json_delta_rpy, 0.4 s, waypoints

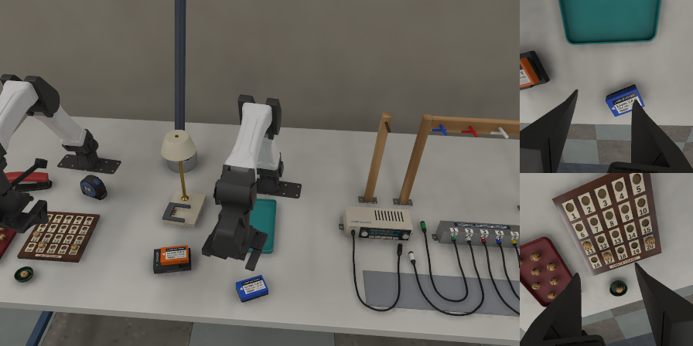R 405 -262 108, -4 6 -100, 4 100 5, 75. L 396 284 99, -3 -7 -100, 15 99 -7, 75. Camera 1117 453 975, -75 -13 -65, -18 98 1

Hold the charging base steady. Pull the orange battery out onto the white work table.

{"right": {"position": {"x": 19.8, "y": 112.7, "z": -25.5}, "rotation": {"roll": 7.7, "pitch": 4.6, "yaw": -21.0}}, "left": {"position": {"x": -2.1, "y": -42.5, "z": -17.5}, "rotation": {"roll": -8.5, "pitch": -11.0, "yaw": -18.9}}}
